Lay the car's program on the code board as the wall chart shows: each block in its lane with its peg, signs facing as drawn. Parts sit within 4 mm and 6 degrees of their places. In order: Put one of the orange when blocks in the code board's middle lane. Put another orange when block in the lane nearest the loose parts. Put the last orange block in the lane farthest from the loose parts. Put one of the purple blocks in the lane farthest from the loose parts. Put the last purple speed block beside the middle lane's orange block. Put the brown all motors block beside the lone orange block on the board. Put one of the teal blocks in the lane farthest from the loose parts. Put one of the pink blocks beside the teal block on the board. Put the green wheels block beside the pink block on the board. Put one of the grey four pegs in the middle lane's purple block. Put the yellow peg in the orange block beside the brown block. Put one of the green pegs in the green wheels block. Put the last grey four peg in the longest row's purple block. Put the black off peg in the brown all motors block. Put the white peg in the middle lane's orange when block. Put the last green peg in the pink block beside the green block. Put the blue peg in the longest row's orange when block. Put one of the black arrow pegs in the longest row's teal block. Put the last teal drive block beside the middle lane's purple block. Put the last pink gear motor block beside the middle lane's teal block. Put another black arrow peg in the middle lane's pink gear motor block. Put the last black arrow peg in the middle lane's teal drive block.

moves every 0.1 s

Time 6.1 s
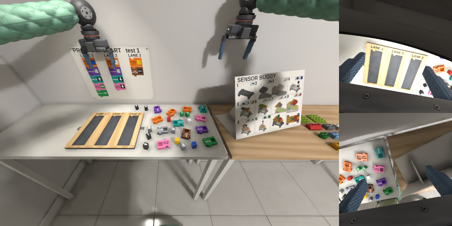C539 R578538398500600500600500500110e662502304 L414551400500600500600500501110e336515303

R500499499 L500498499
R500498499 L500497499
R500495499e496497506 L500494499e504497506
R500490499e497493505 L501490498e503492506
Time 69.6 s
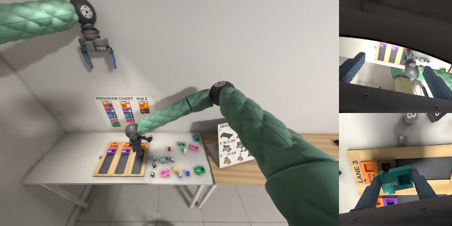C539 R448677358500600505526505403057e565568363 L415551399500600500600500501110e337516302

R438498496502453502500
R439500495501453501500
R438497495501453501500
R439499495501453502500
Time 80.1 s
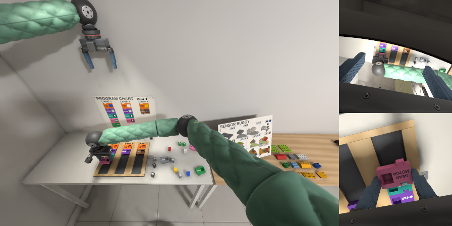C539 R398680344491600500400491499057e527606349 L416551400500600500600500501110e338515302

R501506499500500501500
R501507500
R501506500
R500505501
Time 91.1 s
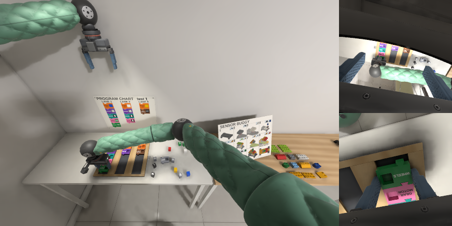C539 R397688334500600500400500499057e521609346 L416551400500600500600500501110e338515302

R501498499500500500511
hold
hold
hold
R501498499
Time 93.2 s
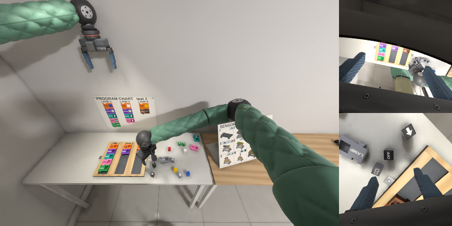C539 R472677343499600501441500419068e589587358 L415551399500600500600500501110e337515302

R567499507500476500500e558480489
R566500507500477499500e555479487
R561500506500479499500e550482485
R552501504500482500500e543485485
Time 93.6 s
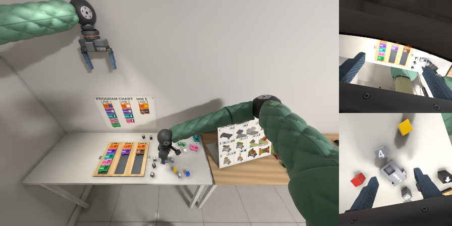C539 R499678346499600501471501404068e614579352 L415551399500600500600500501110e336516302

R538502503500487500500e528489489
R524502502500492499500e517496493
R511500500499496499500
hold
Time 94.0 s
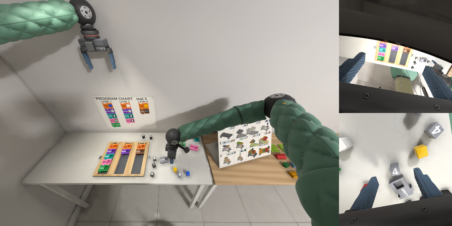C539 R507678348500600500481500402068e623575349 L414550400500600500600500501110e336516302

R501499499500500500500
R500499499
R501500499500500500462
R501506499
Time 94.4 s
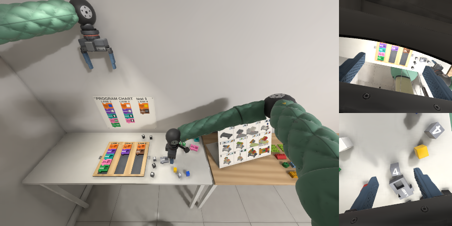C539 R507679348500600500481500402058e624575349 L415550400500600500600500501110e336515302

R500512499
R500514499
R501513499
R501510499
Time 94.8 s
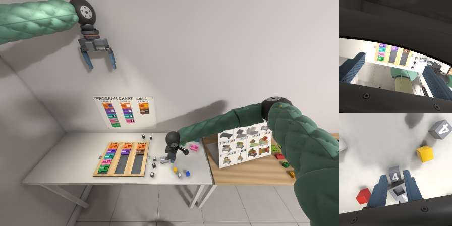C539 R507685347500600500481500402030e623579348 L415551400500600500600500501110e336515302

R501508499
R501505499
R501503499
hold
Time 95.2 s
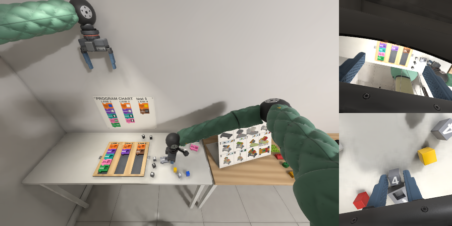C539 R507688347500600500481500402030e622581348 L415550400500600500600500501110e336515302

hold
hold
R501499499501500500470
hold
hold
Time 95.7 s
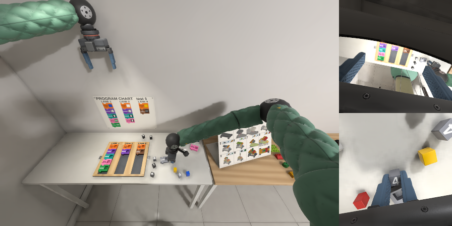C539 R507688347500600501481501402019e622581348 L415551400500600500600500501110e336515302

hold
R500494499
R500487499
R499480500500499500500e499487503
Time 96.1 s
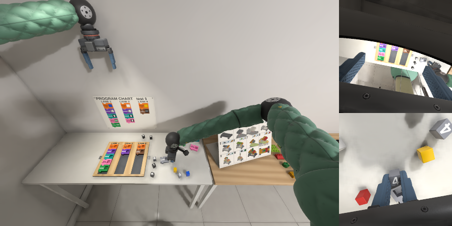C539 R507684347500600501482501402019e623580348 L415551400500600500600500501110e336515302

R497475500500497501500e497483504
R488475501500492501500e490486507
R476480504501484501500e477490512
R460485508501475501500e459489519
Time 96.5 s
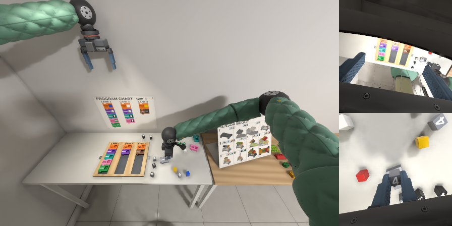C539 R499675349499600501500501400019e618573352 L414551400500600500600500501110e336516302

R445491512502466502500
R436495512502461503500
R434497512502460503500
R435498512501459503500
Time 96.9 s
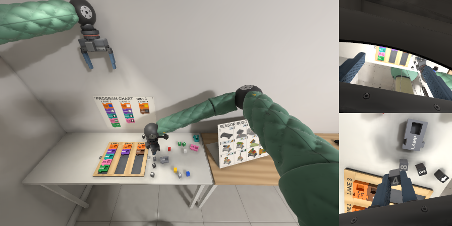C539 R472674354495600501554504416019e594570360 L415551399500600500600500501110e337515301

R437498512501459504500e440503510
R435498512500458504500e440505507
R435499512500459504500e438508504
R439502510499462504500e443516500
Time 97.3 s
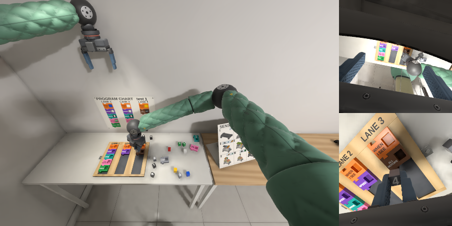C539 R443674360490599496592507463019e569571363 L415551399500600500600500501110e337515302

R446505509499465503500e447520497
R458507507500472502500
R471508505500481502500
R485505503500489501500
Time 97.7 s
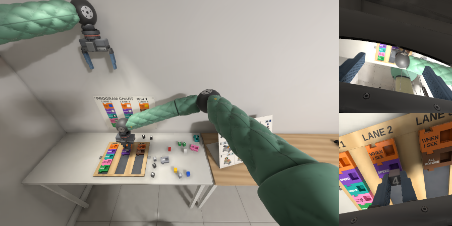C539 R427678363490599491600509498019e552576362 L416551399500600500600500501110e338515302

R496502500
hold
hold
hold
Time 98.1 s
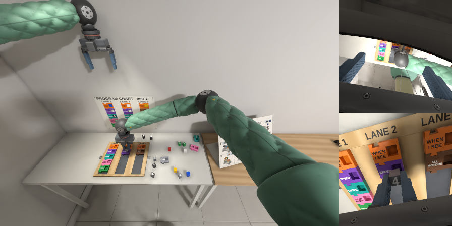C539 R426678363491599491600509500019e550577362 L416551399500600500600500501110e337515302

R501504499501500500500
R502509499502500501500
R502508499
R502504500501500500500
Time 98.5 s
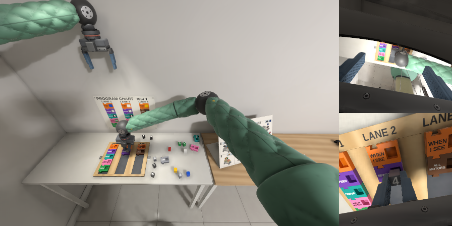C539 R427682363490599492599510500019e550579361 L416551399500600500600500501110e338515302

R503502501501500499500
R504502501502500497500
R502503500504500496500
R500503498506500494500
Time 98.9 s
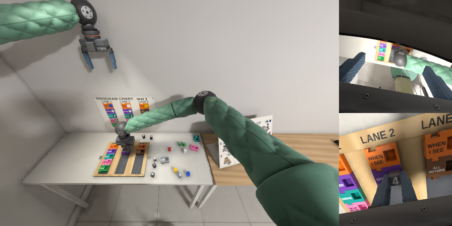C539 R427684364494600497600506501019e547578361 L416551399500600500600500501110e337515302

R500503498506500494500
R500503498505500496500
R501502499503500498500
hold
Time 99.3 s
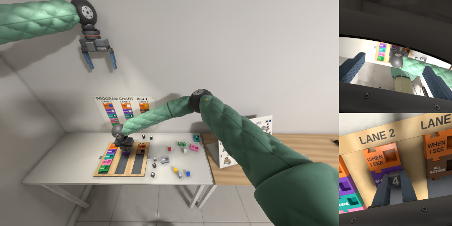C539 R427685363500600503600500501019e542576361 L416551399500600500600500501110e338515302

hold
hold
R501499499500500500511
hold
hold
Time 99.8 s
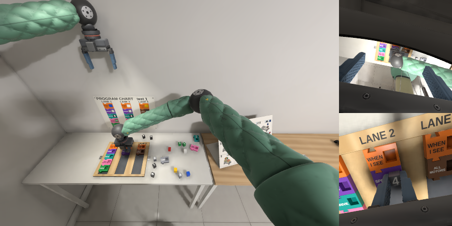C539 R427685363500600502600500501027e542576361 L416551399500600500600500501110e338515302

hold
hold
R500494498
R501490498
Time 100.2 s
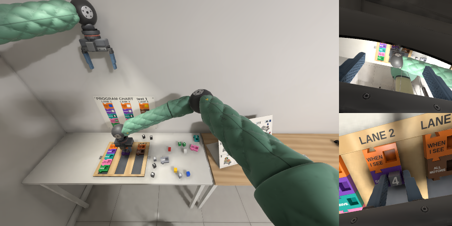C539 R427685363500600502600500501030e542576361 L416551399500600500600500501110e338515302

R503486498
R508484497
R518485493
R530489488500501500500
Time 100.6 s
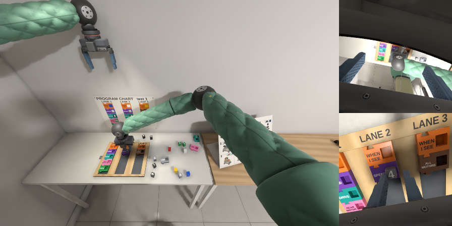C539 R431679362500600503600500501030e546571362 L416551399500600500600500501110e338515302

R545494483
R555496479499501500500
R559498476e546492502
R560499476e547492500
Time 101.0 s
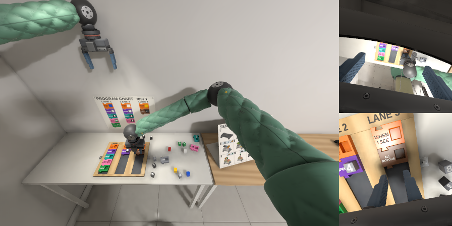C539 R452677354499600502600501499030e565566364 L416551399500600500600500501110e337515302

R560499476499501499500
R559499477
R559500477
R559500477499501500500
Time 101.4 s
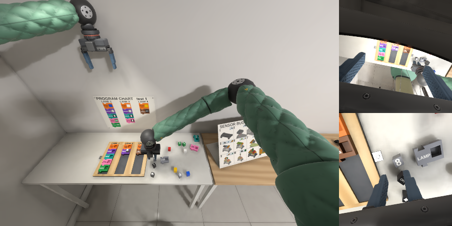C539 R477677344500600502600500498030e588563362 L415551399500600500600500501110e337515302

R559499477e549494489
R560499477
R555500478
R547502481499501499500
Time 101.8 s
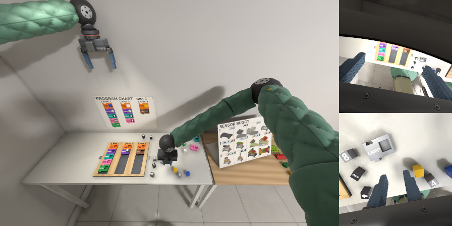C539 R502677335499600501600501498030e609561356 L415550399500600500600500501110e336515302

R532502487
R521502491
R510501496
R503500498
